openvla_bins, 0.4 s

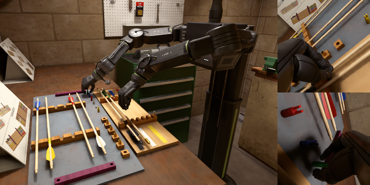R -298 -4 1157, -23 64 73, -90 15 -41, 11, tips 13 23 104, 13 55 105, 5 37 62, -8 33 56, -18 33 50. L -56 61 845, -1 93 36, 90 -15 40, 0, tips 12 -35 105, 20 -41 105, 5 -42 105, -9 -35 52, -18 -34 47. Base. Camera 445, 1 -93 -36

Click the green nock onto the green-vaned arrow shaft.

128 128 128 128 128 128 13 128 132 128 128 125 128 128 128 128 128 128 128 128 128 128 128 128 128 128 128 128 1 128 128 128 128 128 128 128 128 128 128 128 128 128 128 128 128 128 128
